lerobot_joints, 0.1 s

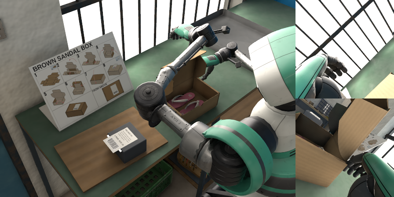R joints 38 34 -6 56 100 -84 -87, 560 -289 871, 18 50 -85, 30 79 53, 60, tips 15 9 124, 21 84 125, 4 84 126, -13 85 122, -27 87 109. L joints 94 6 -76 91 35 -79 66, 550 -151 1136, 37 -10 -92, -88 27 -38, 59, tips 15 -10 124, 21 -84 125, 4 -84 125, -13 -84 121, -28 -86 109. Torso joints 276. Base. Camera -184 692 1867, 54 -48 -69, -66 -75 1
{"right_j1.pos": 37.6, "right_j2.pos": 33.5, "right_j3.pos": -5.8, "right_j4.pos": 55.9, "right_j5.pos": 100.1, "right_j6.pos": -84.0, "right_j7.pos": -87.2, "right_grip.pos": 62, "right_thumb_x.pos": 14.9, "right_thumb_y.pos": 9.1, "right_thumb_z.pos": 124.3, "right_index_x.pos": 21.3, "right_index_y.pos": 83.8, "right_index_z.pos": 125.4, "right_middle_x.pos": 3.9, "right_middle_y.pos": 83.8, "right_middle_z.pos": 125.6, "right_ring_x.pos": -12.7, "right_ring_y.pos": 84.6, "right_ring_z.pos": 121.7, "right_little_x.pos": -27.1, "right_little_y.pos": 86.6, "right_little_z.pos": 109.3, "left_j1.pos": 94.3, "left_j2.pos": 6.4, "left_j3.pos": -75.9, "left_j4.pos": 91.0, "left_j5.pos": 34.7, "left_j6.pos": -79.2, "left_j7.pos": 65.8, "left_grip.pos": 62, "left_thumb_x.pos": 14.9, "left_thumb_y.pos": -9.8, "left_thumb_z.pos": 124.4, "left_index_x.pos": 21.2, "left_index_y.pos": -83.8, "left_index_z.pos": 125.4, "left_middle_x.pos": 4.4, "left_middle_y.pos": -83.9, "left_middle_z.pos": 125.1, "left_ring_x.pos": -12.6, "left_ring_y.pos": -84.3, "left_ring_z.pos": 121.4, "left_little_x.pos": -27.5, "left_little_y.pos": -86.3, "left_little_z.pos": 109.1, "t1.pos": 275.8, "forward.pos": 0.0, "left.pos": 0.0, "turn_left.pos": 0.0}

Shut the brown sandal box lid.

{"right_j1.pos": 37.5, "right_j2.pos": 33.6, "right_j3.pos": -5.8, "right_j4.pos": 56.0, "right_j5.pos": 100.1, "right_j6.pos": -84.0, "right_j7.pos": -87.2, "right_grip.pos": 62, "right_thumb_x.pos": 15.0, "right_thumb_y.pos": 9.7, "right_thumb_z.pos": 124.3, "right_index_x.pos": 21.4, "right_index_y.pos": 83.8, "right_index_z.pos": 125.4, "right_middle_x.pos": 3.9, "right_middle_y.pos": 83.9, "right_middle_z.pos": 125.6, "right_ring_x.pos": -12.6, "right_ring_y.pos": 84.5, "right_ring_z.pos": 121.6, "right_little_x.pos": -27.1, "right_little_y.pos": 86.5, "right_little_z.pos": 109.3, "left_j1.pos": 92.5, "left_j2.pos": 7.3, "left_j3.pos": -77.1, "left_j4.pos": 93.5, "left_j5.pos": 33.0, "left_j6.pos": -79.1, "left_j7.pos": 67.3, "left_grip.pos": 63, "left_thumb_x.pos": 14.9, "left_thumb_y.pos": -9.3, "left_thumb_z.pos": 124.4, "left_index_x.pos": 21.2, "left_index_y.pos": -84.4, "left_index_z.pos": 125.4, "left_middle_x.pos": 4.4, "left_middle_y.pos": -83.7, "left_middle_z.pos": 125.1, "left_ring_x.pos": -12.6, "left_ring_y.pos": -84.9, "left_ring_z.pos": 121.4, "left_little_x.pos": -27.4, "left_little_y.pos": -86.4, "left_little_z.pos": 109.1, "t1.pos": 275.8, "forward.pos": 0.0, "left.pos": -0.2, "turn_left.pos": 0.0}
